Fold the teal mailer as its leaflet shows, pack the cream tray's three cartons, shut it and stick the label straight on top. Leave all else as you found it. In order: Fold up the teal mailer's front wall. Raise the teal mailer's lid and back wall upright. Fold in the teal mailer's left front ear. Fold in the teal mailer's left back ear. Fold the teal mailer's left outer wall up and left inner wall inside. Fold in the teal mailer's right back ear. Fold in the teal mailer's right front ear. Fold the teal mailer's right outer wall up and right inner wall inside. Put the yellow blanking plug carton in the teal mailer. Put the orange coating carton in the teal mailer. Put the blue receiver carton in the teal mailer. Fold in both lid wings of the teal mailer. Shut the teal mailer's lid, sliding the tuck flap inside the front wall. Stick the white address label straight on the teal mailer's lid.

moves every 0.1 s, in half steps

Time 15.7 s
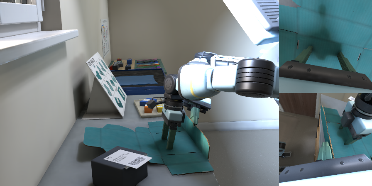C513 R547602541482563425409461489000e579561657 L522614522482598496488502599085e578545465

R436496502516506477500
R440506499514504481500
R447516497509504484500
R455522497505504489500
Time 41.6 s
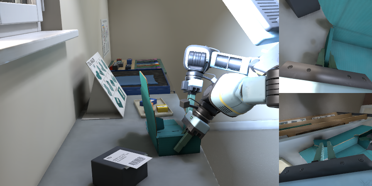C513 R549600566481593467513469406012e580555657 L528610501437577491486500599009e589546438

R498582523
R459568511504500495500
R430532503508500494500e476502468
R422508484511498495500
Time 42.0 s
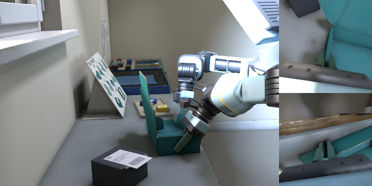C513 R539610568486595471513472405012e579561656 L528610501437577491485500599009e588545438

R428496461514498496500
R448496441518498495500
R473496424518498495500
R506500422518500495500
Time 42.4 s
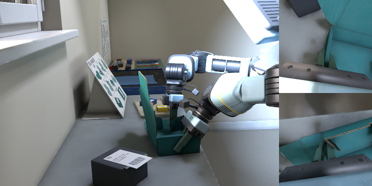C513 R530610554491598483513484402012e568558637 L528610502437577491485500599009e588545438

R531502431517500493500
R534502451512500497500
R517502479506500498500
R505502497
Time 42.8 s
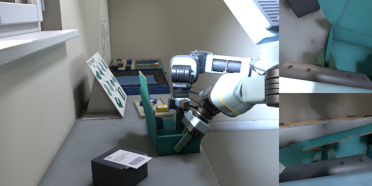C513 R536610546494599491513491401012e565556624 L528610502437577491486500599009e588545438

hold
hold
R491456508493500504533
R483414518489500509500
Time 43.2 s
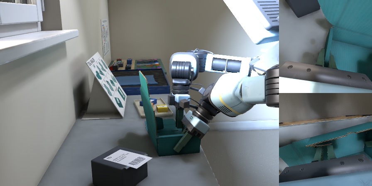C513 R535603547491599487513489402019e565555626 L528610502437577491486500599009e588545438

R481406532487502513500
R483428543485504517500
R482448555478506522500 L499516496504500502500
R484462566475508524500 L499516496509500503500
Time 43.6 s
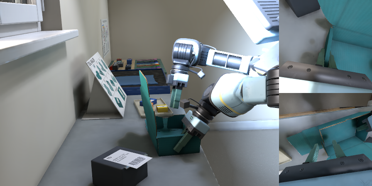C513 R531589558477594475512477403045e571550640 L528610502437577493486497599009e589545437

R486470572473510525500e554512603 L500516493515500504500
R486472572474510527500e561516599 L500514493521500506500
R484472570474510527500e565522591 L500514493523498506500
R484472570475510524500e570522583 L498514494521498506500
